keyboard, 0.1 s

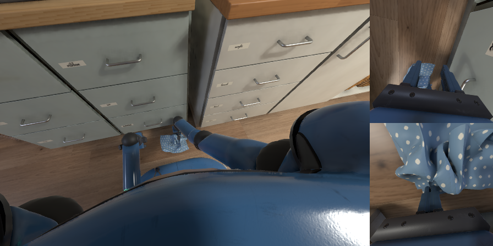R -49 965 423, -1 100 3, -97 -1 -22, 3. L -279 777 281, -7 95 30, -22 -31 92, 50. Base. Camera 980, 0 88 48, 100 0 0

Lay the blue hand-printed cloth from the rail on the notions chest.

R> r5 s1 x3
